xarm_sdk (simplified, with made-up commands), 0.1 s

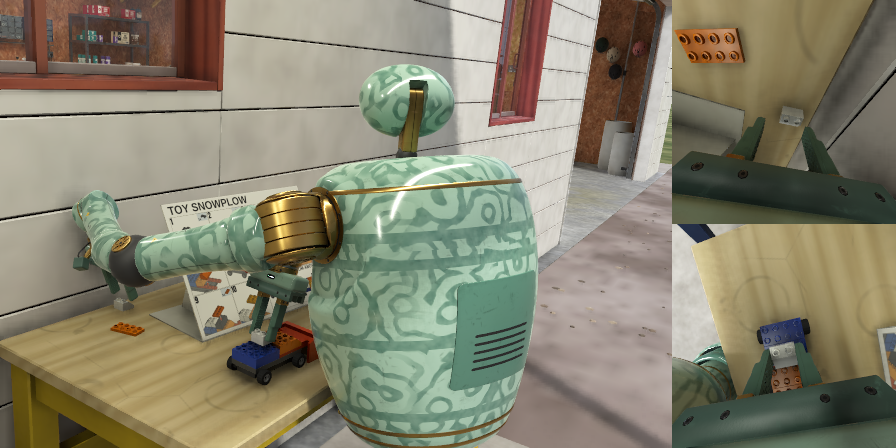R 267 186 82, -9 32 -94, 96 28 1, 31. L 668 322 46, 12 -31 -94, 94 35 1, 52. Base. Camera -703 760 590, 78 -58 -25, -58 -81 8
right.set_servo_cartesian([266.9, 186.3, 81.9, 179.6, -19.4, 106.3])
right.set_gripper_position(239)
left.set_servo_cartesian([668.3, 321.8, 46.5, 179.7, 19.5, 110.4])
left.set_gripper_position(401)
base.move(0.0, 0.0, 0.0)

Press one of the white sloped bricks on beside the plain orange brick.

right.set_servo_cartesian([268.8, 185.6, 79.4, 180.1, -19.4, 106.7])
right.set_gripper_position(141)
left.set_servo_cartesian([673.6, 321.2, 31.7, 179.8, 19.8, 110.7])
base.move(0.1, 0.2, 0.0)
